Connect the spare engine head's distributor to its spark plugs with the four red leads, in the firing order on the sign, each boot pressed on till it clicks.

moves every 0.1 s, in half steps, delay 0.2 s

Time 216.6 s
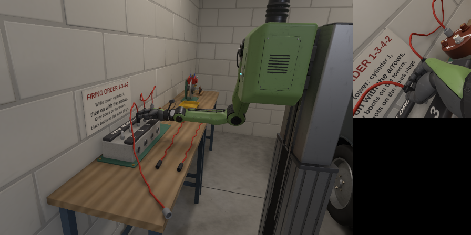C519 R451589526409513460460507592013t514529625i525557626m507558626r490544555e576579506

R499490494508498503500t501497499i500504499m500504499
R501488493511496506500i500506500m500506500r500499502
R499492494509496505500t501500500m499505499r500497506
Rt500502500i499503500m499503500r500497507
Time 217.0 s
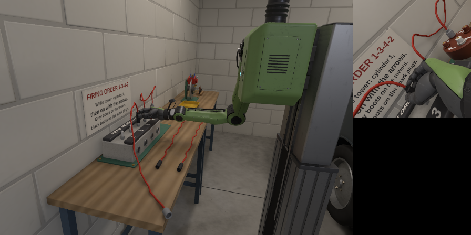C519 R451588525410514459459503591020t515527624i525561625m507562625r490544555e576578507

R500500500t500503500i499501500m499500500r500498507
Rr500499505
Rt500505500i500496500m500496500r500500504
Rt500505500m500495500
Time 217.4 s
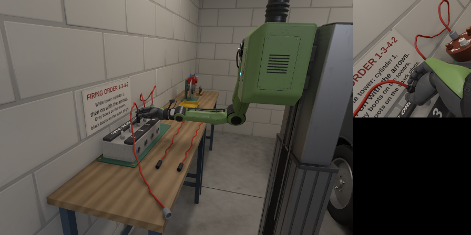C519 R451587524410514458458500591022t515528624i524565625m506565625r490540564e576578507

Ri500495500m500495500
Rt500499500i500495500m500499500
Ri500495500
Ri500495500m500500499
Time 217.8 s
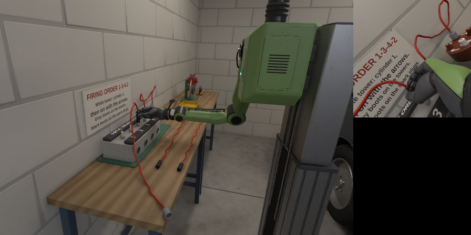C519 R451587525410514458458500591015t515531625i524560625m506562626r490540566e576578507

Rt500506499i499499500m500496499
Rt501514497i498495498m500493498r500500498
Rt502519494i498493496m499490496r500500497
Rt502520493i498490496m499490495
Rt502521493m499489495r500500497
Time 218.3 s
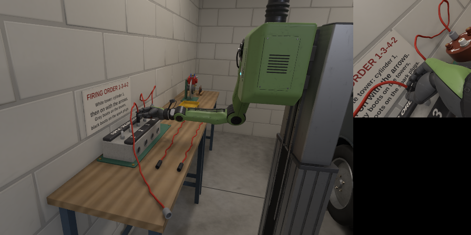C519 R451587525410514458458500591013t515532624i524557626m507561626r490541565e576578507

Rt503523492i498489496m500487495r500500497
Rt503525490i498488495m499486494
Rt504528488i497487494m499485493r500500497
Rt502521493i498490497m499488495
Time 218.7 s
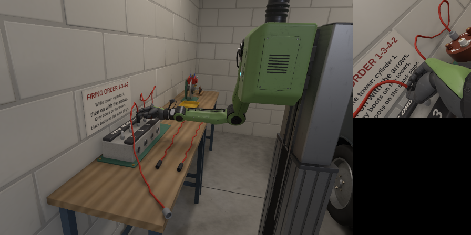C519 R451587525410514458458500591011t515533624i524557625m506561625r490541562e576578507

Rt503522492i497490497m500487495r500501497
Rt503525490i498488496m500486494r500501497
Rm499485494
R500506497t503527489i497487494m499484493r500501498
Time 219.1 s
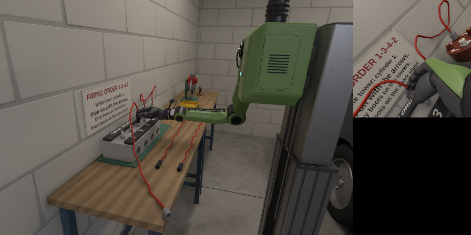C519 R451587525410514458458500591010t515533624i524556625m506561626r490541558e576578507

R501510496t502521493i497491496m499487495
R502516494t503524491i497489495m500486494r500501499
R502522494t503526490i497488495m499485493
R501526496t503528488i497485494m499483492r500501500
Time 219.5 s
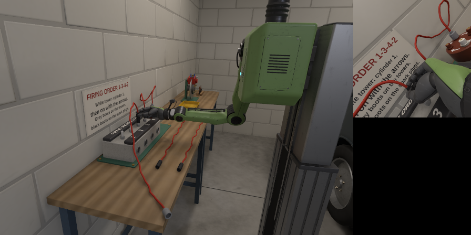C519 R451587524410513458458500591010t515533624i524556625m506561626r490542556e576578507

R501530496m498482492
R502536497
R502538497
R502538497
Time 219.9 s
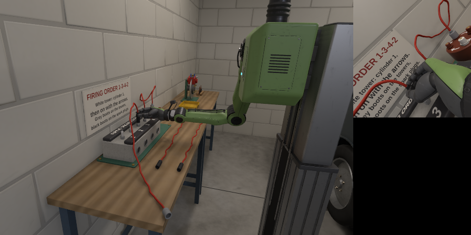C519 R451588524410512458457499590010t516535624i526557626m507563626r490543556e575579506

hold
hold
R501524498
R501512498
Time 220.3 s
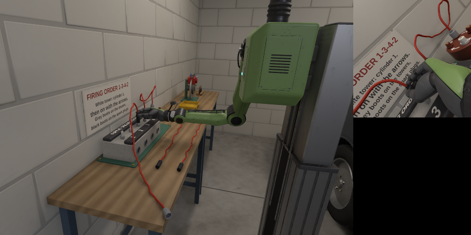C519 R451588524410511458457498590010t517536624i526558626m507563627r490543556e575579505

R501516498
R502522497
R504528495
R502534494
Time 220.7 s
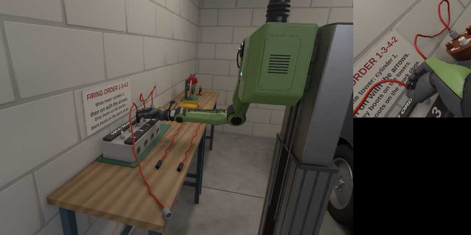C519 R451588524410512458457499590010t516535624i526557626m506563627r490543556e575579506

R502540494
R502544494
R503544492
R505542491
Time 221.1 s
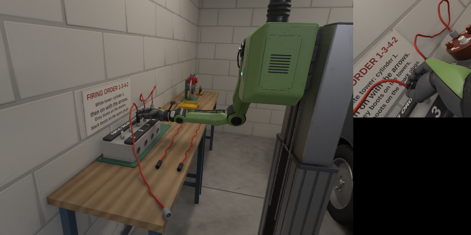C519 R452588524410511458457498590010t517536624i526558626m507564627r490543556e575579505

R504542495497502490500
R502542497
R500540500
R500540503
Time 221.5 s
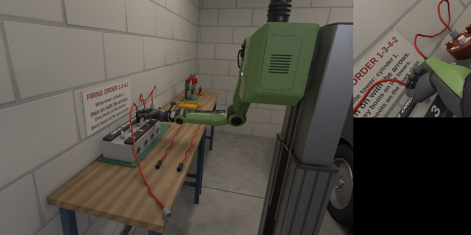C519 R452588524410510457457497590010t518537623i527559626m507565627r490543556e575579505

R501540498
R504540495
hold
hold
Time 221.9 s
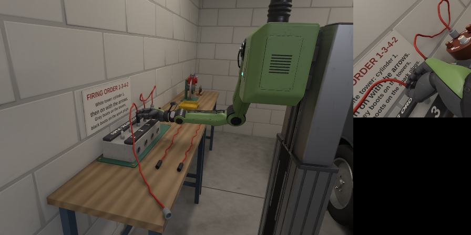C519 R451588524410510458457497590010t518537623i527559626m507564627r490543556e574579505

R501514498
R500494503
R499490502
hold
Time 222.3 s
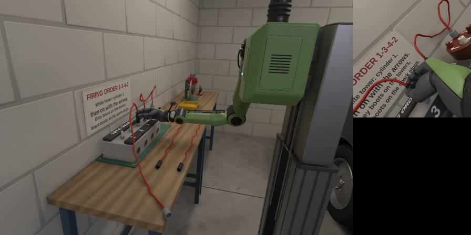C519 R451588524410512458457499590009t517536624i526558626m506564627r490543556e576579506

hold
Rt503524491i496487495m500483493
Rt502519493i497490496m500486494
Rt503521492i497489495m499485493
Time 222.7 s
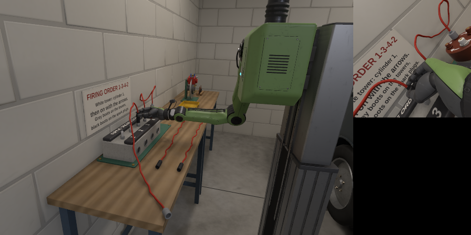C519 R451587524410514458458500591009t515535624i525556626m506563627r490543556e576579507

R500502497t503526490i497486495m499483492
R500508497t503520493i497489496m499485494
R500516497t503522492m499485493
R500520497t503524491i496487495m498483493
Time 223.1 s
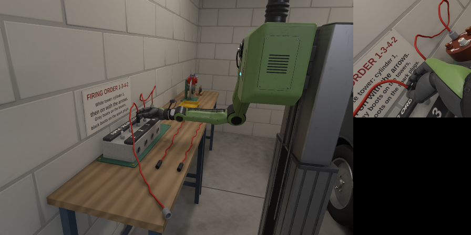C519 R452587524410514458458500591010t515534624i525556626m507562627r490543556e576578506

R500526497t503527489i496485494m499482492
R501532496t503528488m500481491
R502538497i496484493
R502542497
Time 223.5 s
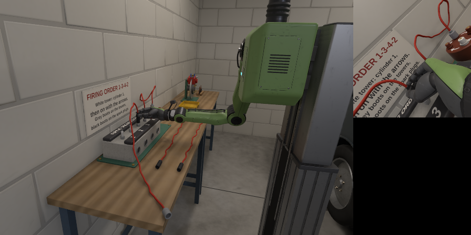C519 R452588524410512458457499590010t515535624i525557626m506563627r490543556e575579506

R500544497
R497542498
R497542500
R498540503
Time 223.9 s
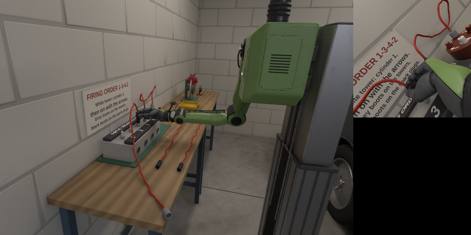C519 R452588524410510458457498590010t517536624i526558626m509564627r490543556e574579505

R501540506
R506540502
R508540499
R507538495
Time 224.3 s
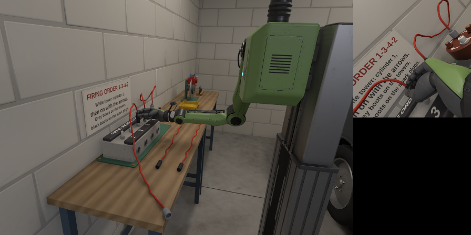C519 R451589524410510458457497590010t518536624i526558626m509563627r490543556e575579506

R503528492
R497528490
hold
R498528496
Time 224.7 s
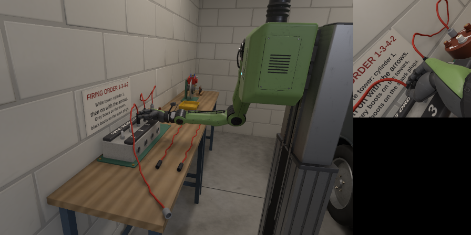C519 R452590524410511457457498590009t517537624i526558626m509564627r490543556e575579505

R498528499
hold
hold
R497510500
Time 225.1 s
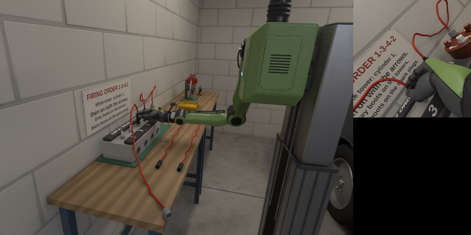C519 R452590524410511458457498590009t517536624i526558626m509564627r490543556e575579505

R497492500
R497490500
hold
hold
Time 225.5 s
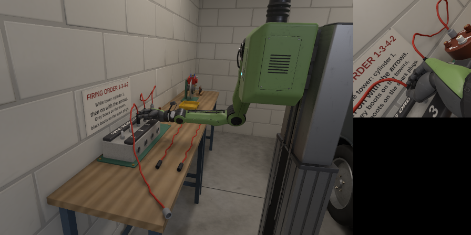C519 R452589524410513458458500591009t516536624i525557626m508563627r490543556e576579506

hold
Rt503526490i497486495m497483492
Rt504528488i496485494m497481491
Rt503526489i497487494m498483492
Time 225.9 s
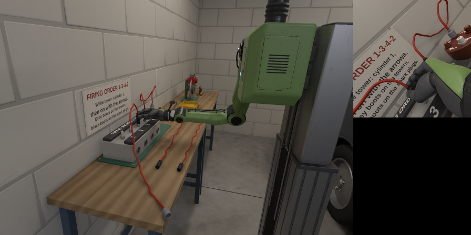C519 R452589524410514458458500591009t515535624i524556626m508562627r490543556e576579506

Rt502514495i498497497m499491495r500498504
Rt501498499i500508499m500502497r500499506
Rt501491500i501512500m499506498r500498508
Rt501490500i500512500m500506499r500498507
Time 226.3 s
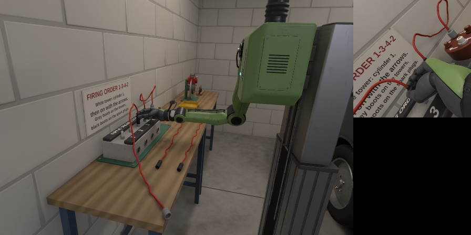C519 R451589524410514458458500591010t514534624i524557625m507563627r490542558e576579506

Rt501491501m500505500
Rt500497500i499503500m500502500
hold
R508500503t500501500i500499500m500499500
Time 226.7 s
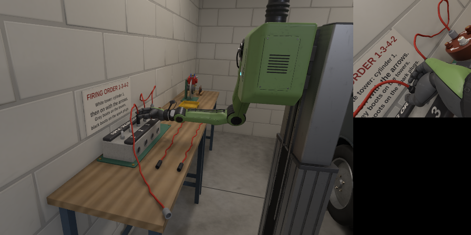C519 R451588524410513458458500591030t515524624i524569625m506569625r490540566e576579506

R525492510500498497500
R546478516499498494500
R560460517499496492500
R566444504500494487500
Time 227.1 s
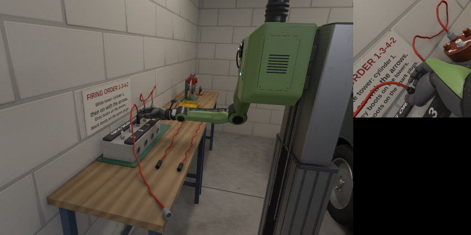C519 R454587526411515458457501590029t515525624i523569625m506569625r490540566e578578508

R563438475502494484500
R555446444505492484500
R544462415513492487500
R534478405516492492500
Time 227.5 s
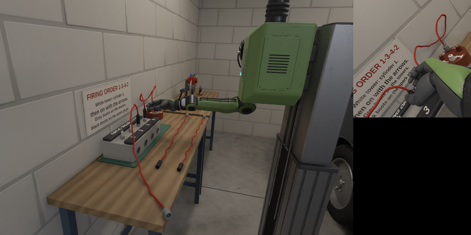C519 R467577524414524454454505589028t515525624i524568625m506568625r490540566e592568522

R523490406517494495500
R514496417516494500500
R507496427516494502500
R502494436516496502500
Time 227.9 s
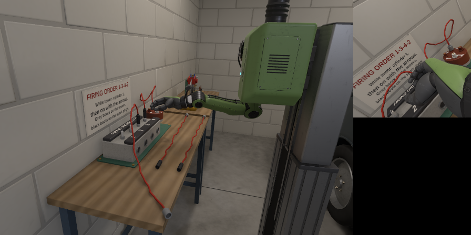C519 R474573503418534454450497586028t515525624i524568625m506568625r490540566e598574509

R499494446513498503500
R498494458509498502500
R499494469507500501500
R499496479
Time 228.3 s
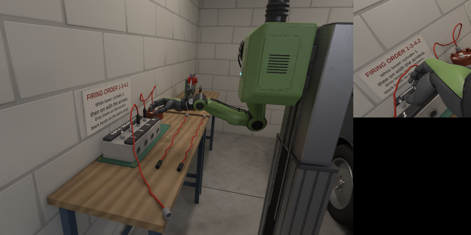C519 R474572492418537455448488585028t515525624i524568625m506568625r490540566e596580494

hold
hold
hold
hold
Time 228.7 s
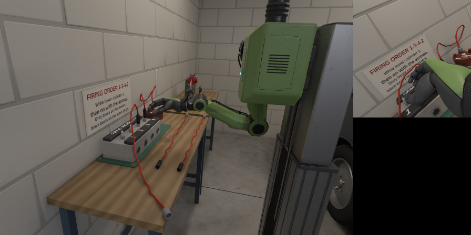C519 R473571489418538456448486585028t515525624i524568625m506568625r490540566e595583485

hold
B500500503
B500500510
B500500519
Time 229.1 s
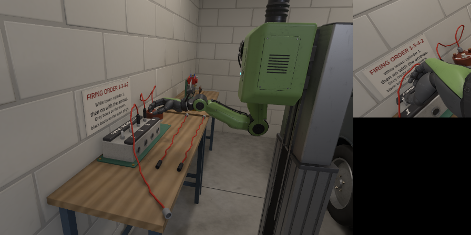C519 R473571489418538456448486585028t515525624i524568625m506568625r490540566e595583485

B500500528
R498500499 B500500536
B500500543
R500500497 B500500550
